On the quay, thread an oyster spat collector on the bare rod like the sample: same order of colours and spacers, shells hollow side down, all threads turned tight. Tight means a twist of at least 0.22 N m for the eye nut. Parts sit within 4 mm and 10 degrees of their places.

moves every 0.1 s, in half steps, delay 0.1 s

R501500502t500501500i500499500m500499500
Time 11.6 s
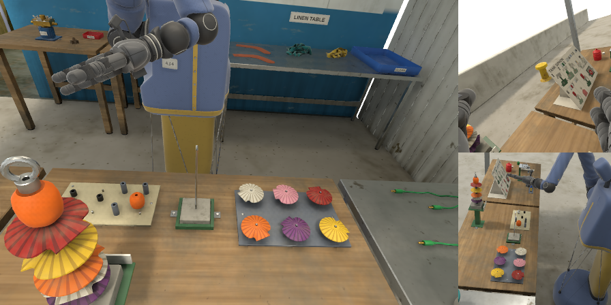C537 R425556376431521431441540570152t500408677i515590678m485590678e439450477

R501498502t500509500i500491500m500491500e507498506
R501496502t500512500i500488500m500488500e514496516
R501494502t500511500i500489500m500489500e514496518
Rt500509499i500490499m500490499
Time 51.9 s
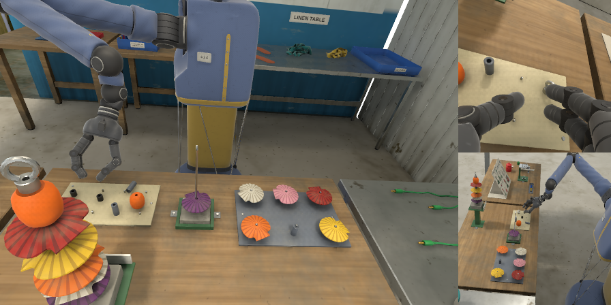C537 R405639395485572432404472492027t500475677i515524678m485524678e325536489

R452504500499502502500e462544542
R477502500
hold
hold
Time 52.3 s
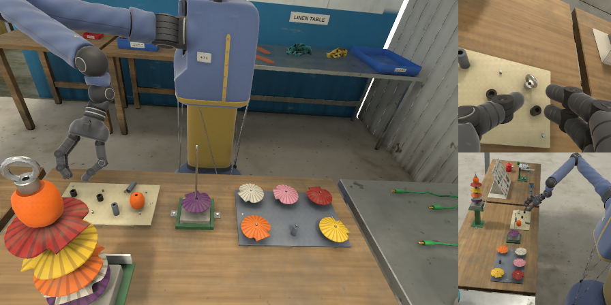C537 R396640395483572432404471493027t500475677i515524678m485524678e317544498

hold
R494512498
R485526494
R480542491
R478548488
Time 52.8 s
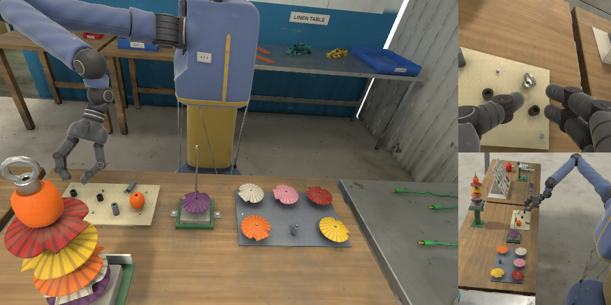C537 R395643394483572432404471494027t500474677i515524678m485524678e316546499

R484546492
R492540498
R498532501
R499522502e501504498
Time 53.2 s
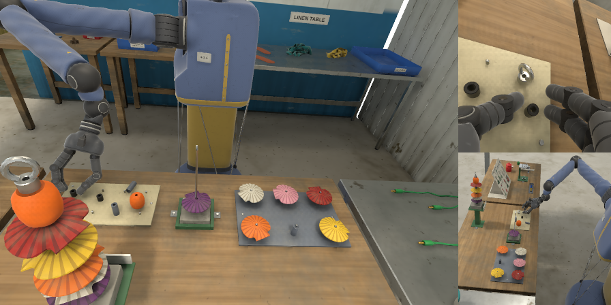C537 R391653392483572432404471494027t500474677i515524678m485524678e314552500

R501510502
hold
R501504502
Rt500498501
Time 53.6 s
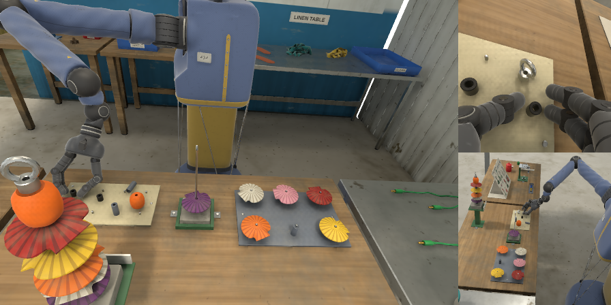C537 R391655392483571432404471494026t500476676i515524678m485524678e314552500

Rt500502501i500496500m500495500
Rt500509501i500489500m500489500
Rt500502499i500498499m500497499
Rt500506498i500495498m500495498
Rt500509497i500493498m500493498
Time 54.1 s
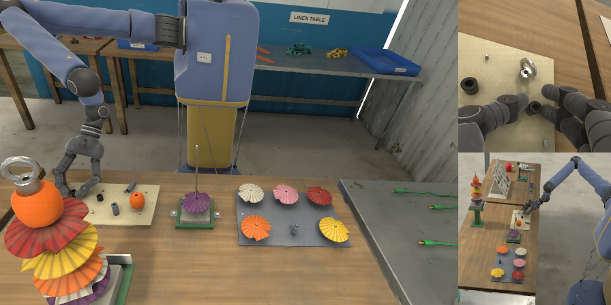C537 R391655392483571432404472494013t500482676i515517678m485517678e314552500

Rt500509498m500492498
Rt500505499i500495500m500494499
R501488502t500501500i500501501m500495499
R504474501t500499500i500503501m500496499
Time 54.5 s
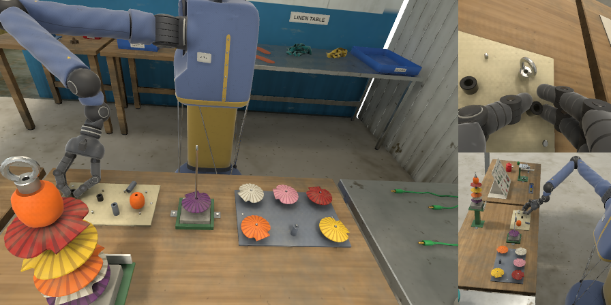C537 R391655392483572432404471494006t500486675i515512676m485517678e314552499

R510458501
R523446498t500502500m500496499
R547436496i500499500
R568430491499496502500i500499500
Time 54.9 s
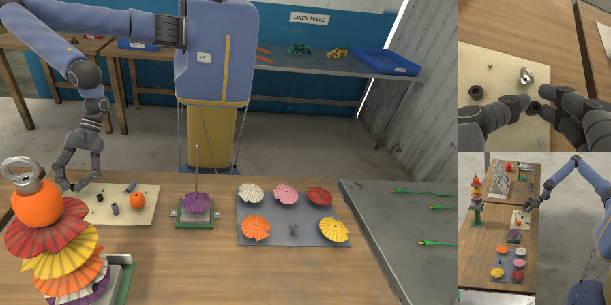C537 R393647392483571432404472493009t500483676i515514677m485516678e315549499

R583430491501492502500t500503499e552440443
R589430490501490502500e556438444
R592432489501490504500m500495499e555444446
R590436488499488504500e555446454
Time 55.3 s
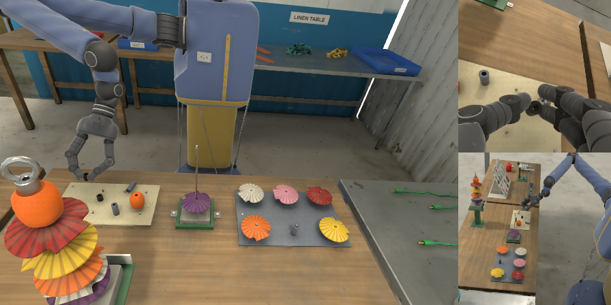C537 R409632390486572431405471488008t500484676i515513677m485517678e326537488

R592436489499488504500
R591436491501488502500
R591436491501486502500
R592436489499486502500e556452469
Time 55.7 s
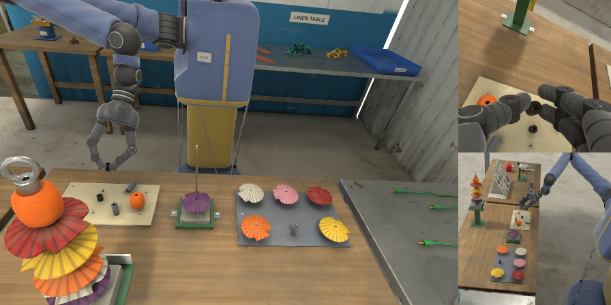C537 R426620387490571430407468481008t500484676i515513677m485516679e339525478

R589438490499486502500e561450472
R592436489499486502500
R589434490499486502500
R591436491499488504500
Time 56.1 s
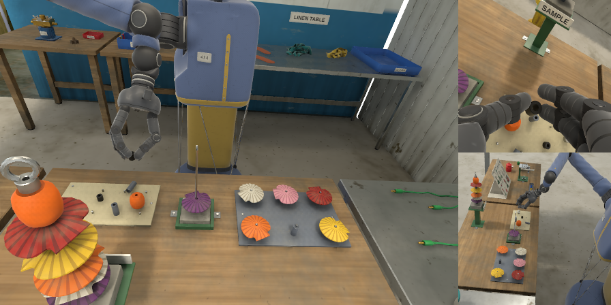C537 R448605384496571430410467471008t500484676i515513677m485516679e351514471

R592436489499488504500
R596438490499486502500e566452484
R594444489499488502500e575428497
R596450490499490502500e584432495
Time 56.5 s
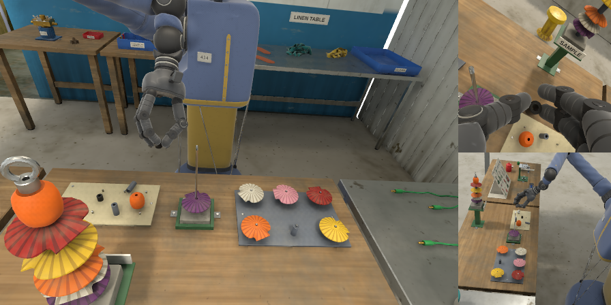C537 R468591381501571430414465463008t500484676i515513677m485516679e365505467

R591468491t500503499i500499500m500495498e579460483
R577492491500496500500e566486476
R553508493
R529516499
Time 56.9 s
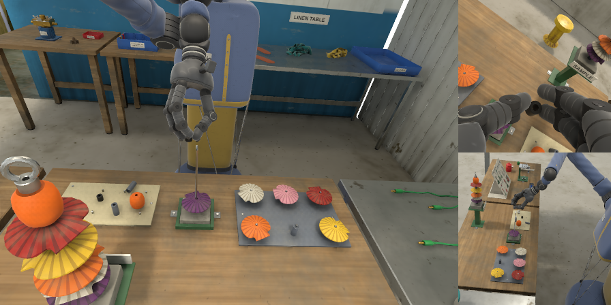C537 R487584379504571430417464458008t500484676i515513677m485516678e383494464

R510512501
hold
R501500502
hold
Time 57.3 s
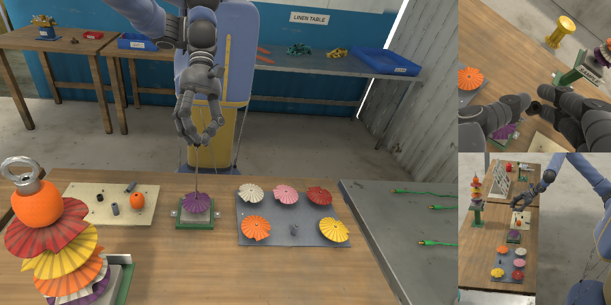C537 R491586378504571430417464458008t500484676i515512677m485516678e386495461

hold
R502502507501500498500
R501504511
R499504512501500498500
R501504511501500498500
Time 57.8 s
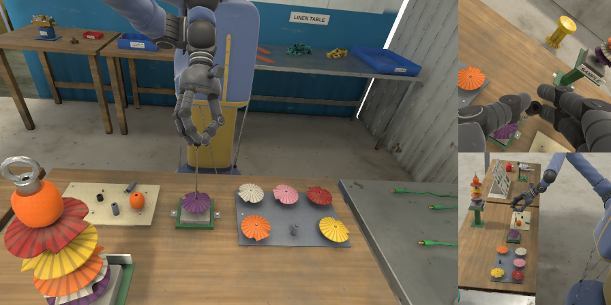C537 R491587379505571430416465458008t500484676i515512677m485516678e385495462

R501504511501500496500
R501506511
R500506508
R503508505502500501500
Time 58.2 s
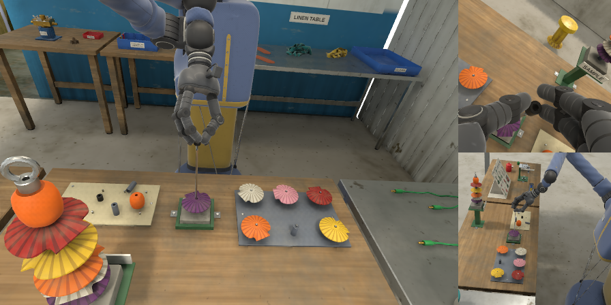C537 R490588381507572431416467458008t500484676i515512677m485516678e383496462

R503508503
R501508502
R501510502
R501512502
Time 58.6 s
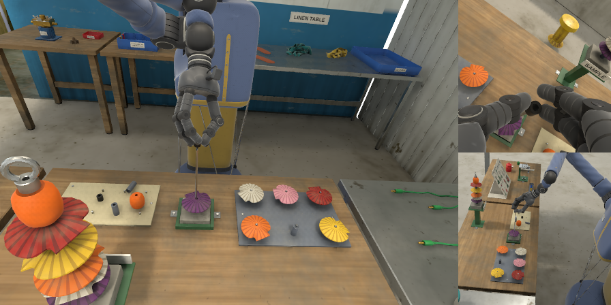C537 R490589381507572431416467457008t500484676i515512677m485516678e383497461

R504512501
R503510503
R503510503
R501510502
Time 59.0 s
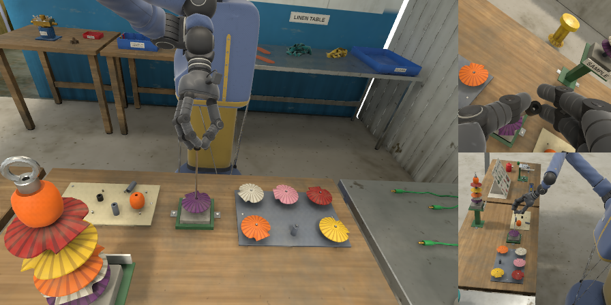C537 R490592381507572431416467457008t500484676i515512677m485516678e384498460

R501508502
hold
hold
hold
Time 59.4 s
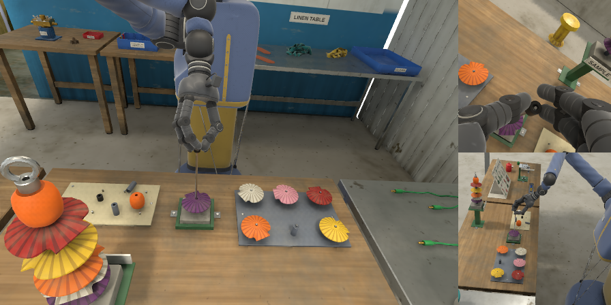C537 R490594381507572431416467457008t500484676i515512677m485516678e384499460

R502518501
R502540501
R501566502e508530477
R501582502498500499500e511536474
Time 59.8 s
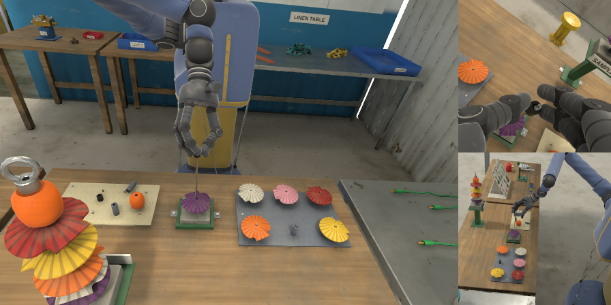C537 R490599381507572431416467457008t500484676i515512677m485516678e384501458

R501590502
R501592502
R501592502
R501590502
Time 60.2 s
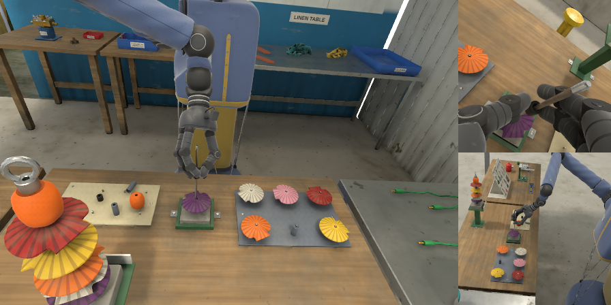C537 R490619381507572431416467458008t500484676i515512677m485516678e386510452

R501582502e510544476
R501568502e511538480
R503546503
R501530502
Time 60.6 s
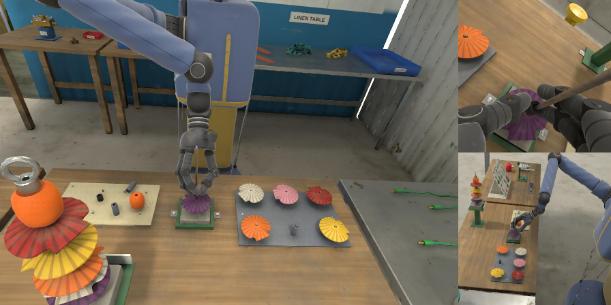C537 R490635381506572431416467458008t500484676i515512677m485516678e389520446

R501512502
R501504502
hold
hold
Rt500501500m500498499
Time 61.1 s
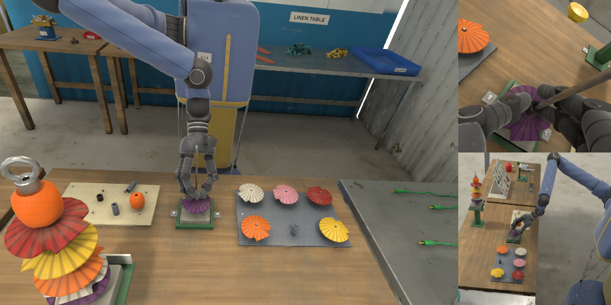C537 R490638381507572431416467458008t500484676i515512677m485516678e389523445

Rt500501500m500499500
Rt500498500i500502500m500501500
Rt500497500i500503500m500503500
Rt500496500i500505500m500504500
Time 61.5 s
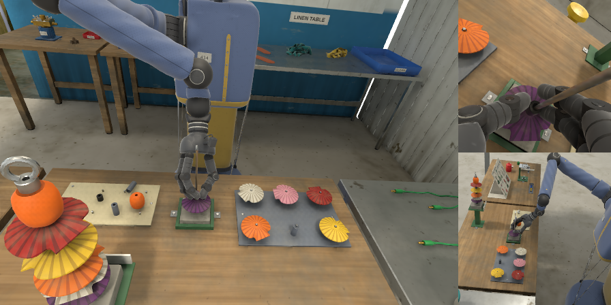C537 R490638381507572431416467458010t500483677i515513677m485517679e389523445

Rt500492500i500509501m500508500
Rt500485500i500517501m500515500
Rt500478500i500524501m500521500
Rt500474500i500527500m500525499
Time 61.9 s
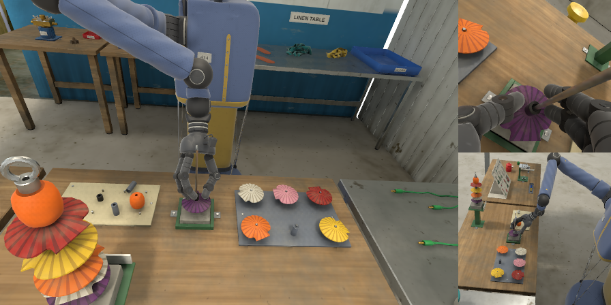C537 R490638381507572431416467458032t500472677i515525678m485528679e389523445

Rt500472500i500529500m500527499
Rt500479500i500522500m500521500
Rm500513500
hold
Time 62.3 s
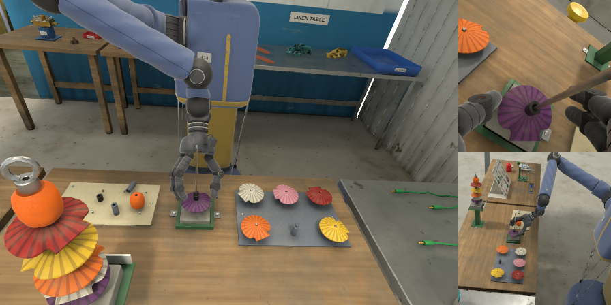C537 R490638381507572431416467458092t500442677i515556678m485556678e389523445

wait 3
R501498502
R499496502
R499494502
R499492502
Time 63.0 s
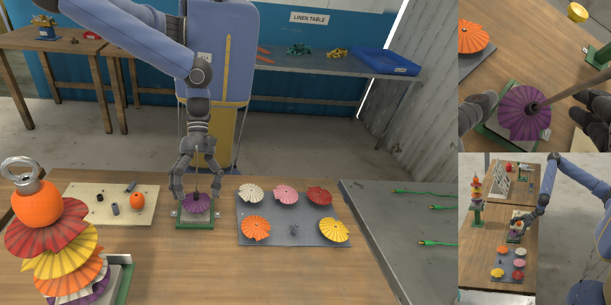C537 R490637381507572431416467458098t500439677i515559678m485559678e388523445

R498490501
R498488501
R496484501
R496482501
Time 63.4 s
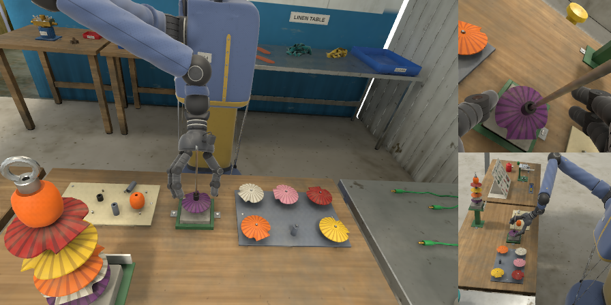C537 R489635381507572431416467458098t500439677i515559678m485559678e387522446

R496482507
R497486520
R495486534
R492486547
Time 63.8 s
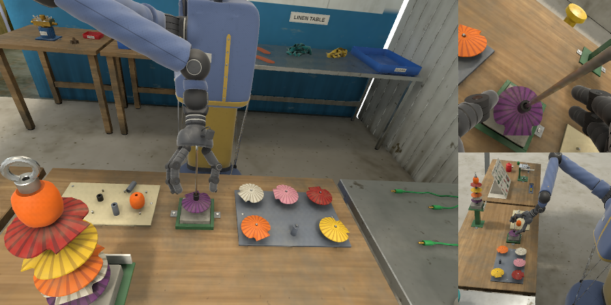C537 R488632382507572431416467458098t500439677i515559678m485559678e385520448

R501484554e504474509
R515486555501500498500e519474505
R540494554501498496500
R566506548503492490500
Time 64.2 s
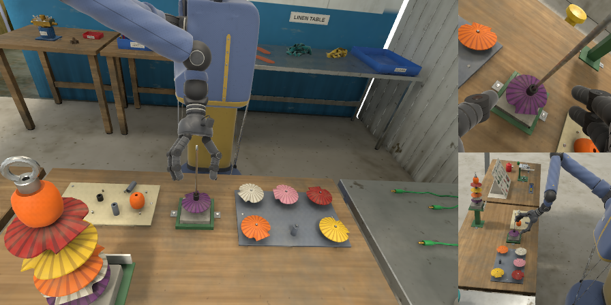C537 R488628393508571430415468457098t500439677i515559678m485559678e386515450

R586512537504490486500
R592516526504488485500e529528476
R598518519505488483500e527534476
R597520517505488483500e523542475
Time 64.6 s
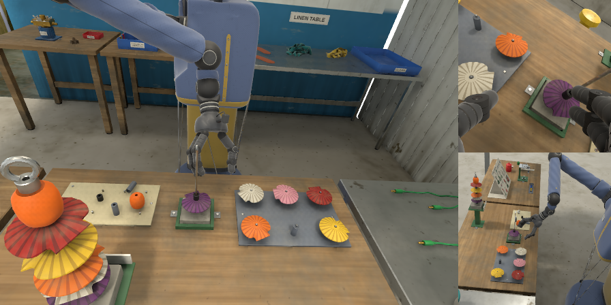C537 R505630401518572433416476452098t500439677i515559678m485559678e394517446

R595522516502488484500e525544475
R591520515502490486500e533540476
R579516514501492490500e538532479
R560512509
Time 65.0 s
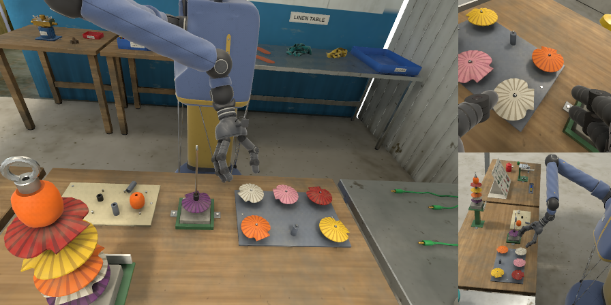C537 R525635404531571436418486445098t500439677i515559678m485559678e402525440

R536508505
R515504504
hold
R501500502
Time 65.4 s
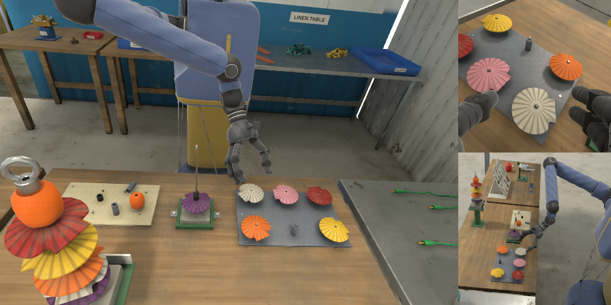C537 R534636405533570437418488443098t500439677i515559678m485559678e408527438

hold
R502508499
R504520493
R504536486
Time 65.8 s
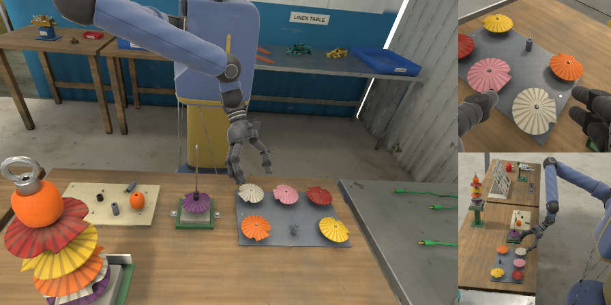C537 R534637405534570437418488443098t500439677i515559678m485559678e408528438

R505546483
R504550485500498500500
R504544493
R501534498500500500500e502522494
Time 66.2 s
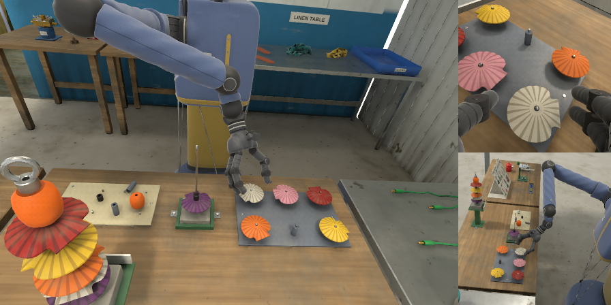C537 R534646402534570437419488443098t500439677i515559678m485559678e408535436

R502524501
R502514501
R501508502
hold
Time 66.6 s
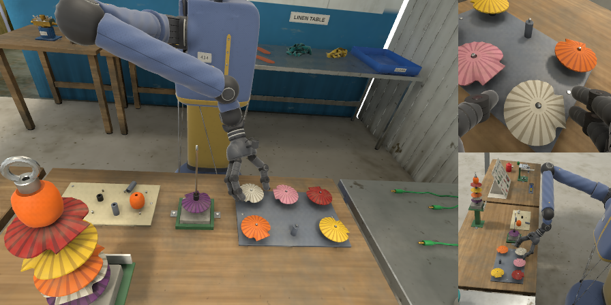C537 R534652401534570437419488443098t500439677i515559678m485559678e409539435

hold
hold
Rt500509500i500492500m500492500
Rt500513500i500488500m500489500
Rm500489500
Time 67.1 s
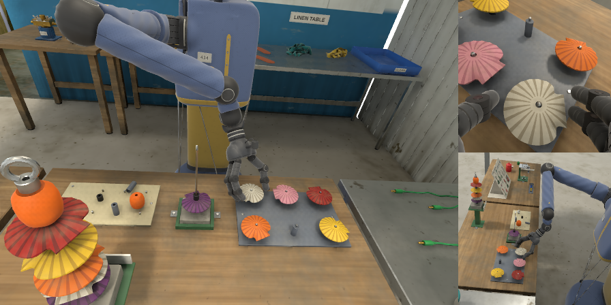C537 R534652401534570438419488443091t500443677i515556678m485556678e409539435

Rt500503500i500495500m500495500
Rt500498500i500495500m500501500
Rt500502500i500498500m500497500
Rt500507499i500496499m500495499
Rt500510499i500495499m500492499
R501494502
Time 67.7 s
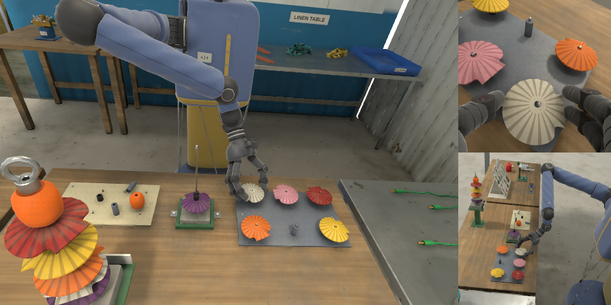C537 R534652401534570438419488443077t500449677i515546678m485551678e409539435

R501484502t500510499i500495500m500489499
R501466502i500496500m500488499
R500450500m500487499
R492432498i500498500
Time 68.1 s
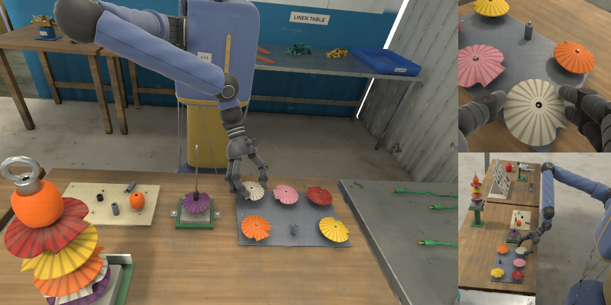C537 R534648401534570438419489443072t500452677i515540677m485552678e408537435

R485414494500502500500
R474400489500506500500e472428530
R468400488500508500500t500508499m500489499e471426534
R463402484499508502500e464434536
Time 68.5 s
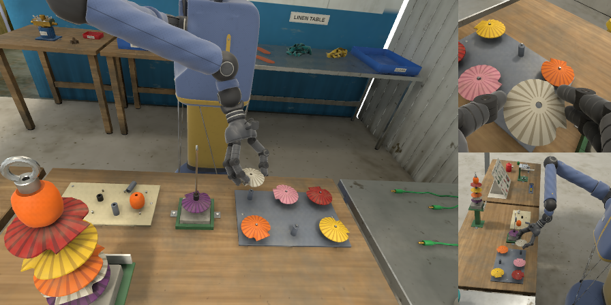C537 R531630400533570437418489444071t500452677i515539678m485552678e403525440

R459408483499508502500i500501500e459444537
R457406483500508500500m500490500e457446538
R455406482500508500500t500507500e456448540
R454408480499508502500e452452541
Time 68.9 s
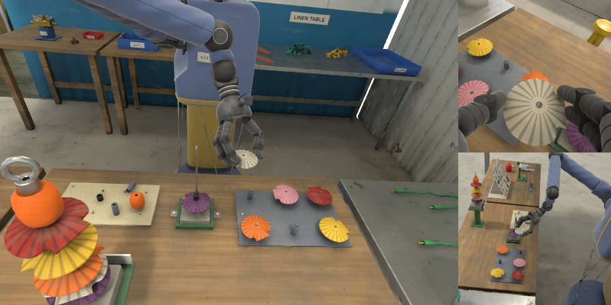C537 R522610396529570435415489449071t500452676i515539678m485552678e394512448

R450412479499508502500t500507499m500487499e454460542
R441422474500508500500e448470540
R431432472500508500500
R424456468500508500500
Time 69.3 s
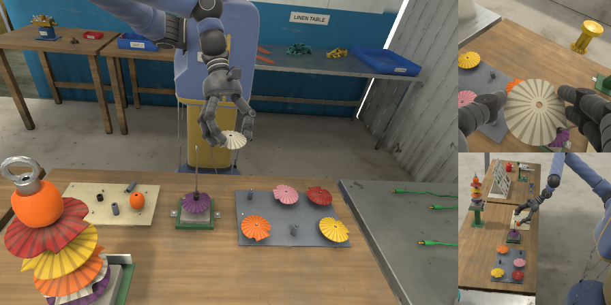C537 R512593391526570434412489453071t500452677i515540678m485552678e383503458

R422484467499506502500
R435510473499504502500
R458526485
R481534493e482520499
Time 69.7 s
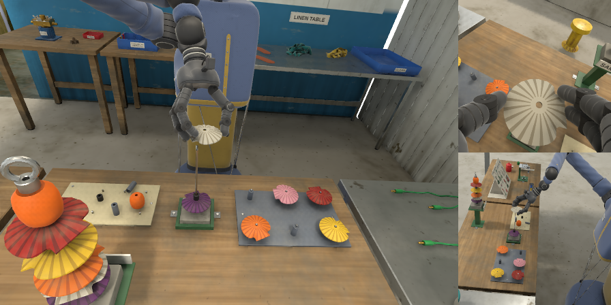C537 R493586384523571433410489458072t500452676i515540677m485552678e370505463

R494534498e493516496
R499524502e500512494
R503512503e499506496
R503502503
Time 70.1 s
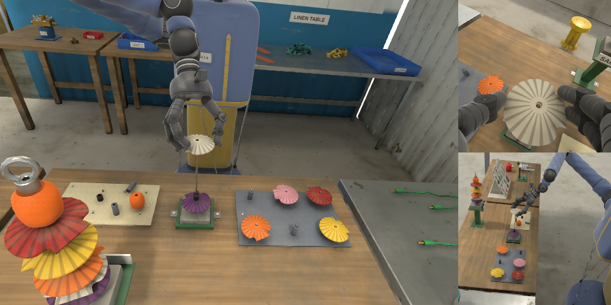C537 R490593382522570433410488458072t500452676i515540677m485552678e368509463

hold
hold
R502502501
R501504496
R501506496
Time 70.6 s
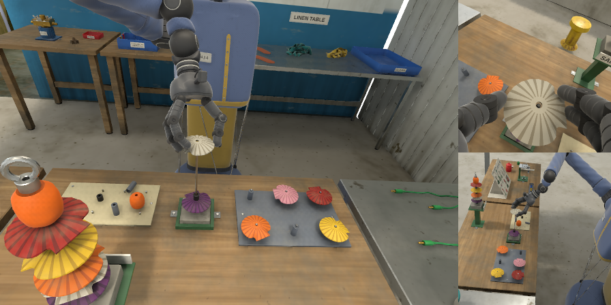C537 R490593382522570433410488458072t500452676i515540677m485552678e368509462

R502508499
R502508501
R501508502
R501508502
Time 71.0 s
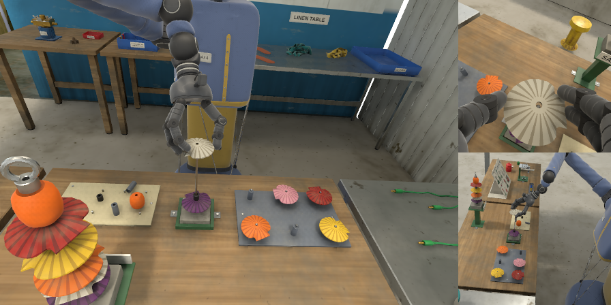C537 R490595381522570433410488458072t500452676i515540677m485552678e368510462

R501510502
R501510502
R501510502
R503508503
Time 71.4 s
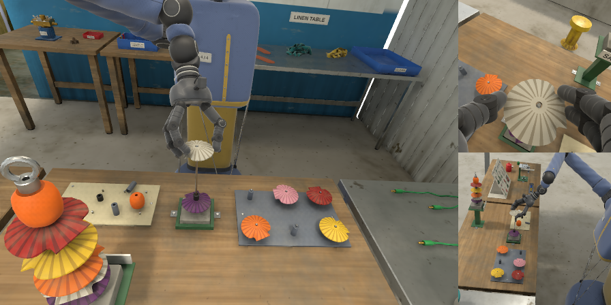C537 R490597381522570433410488458072t500452676i515540678m485552678e368511461

hold
hold
hold
R501502502
R501506502
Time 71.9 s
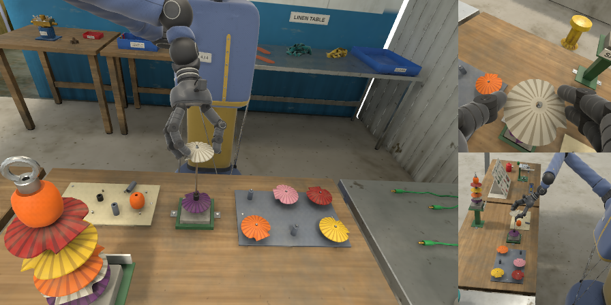C537 R490598381522570433410488458072t500452676i515540677m485552678e368511461

R501508502
R501512502
R501522502
R501534502
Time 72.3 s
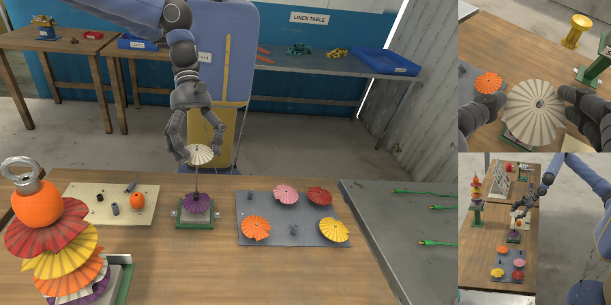C537 R490600382522570433410488458072t500452676i515540677m485552678e368512460

R504554501e500528485
R504572501e503538480
R501582502e502546478
R501584502e500552477
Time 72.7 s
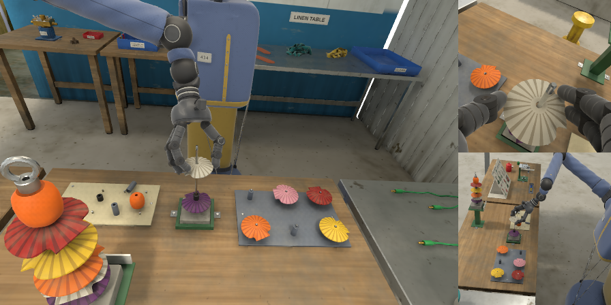C537 R490613381522570433410488458072t500452676i515540677m485552678e369518457

R501584502499500498500e499552479
R501584502e501554480
R501570502
R501556502
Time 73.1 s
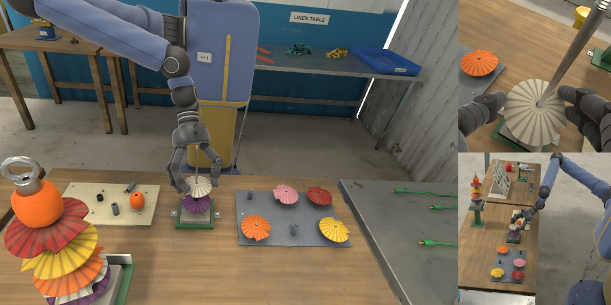C537 R490631381523570432410489458072t500452676i515540677m485552678e369529452

R501540504
R501526502
R501512502
hold
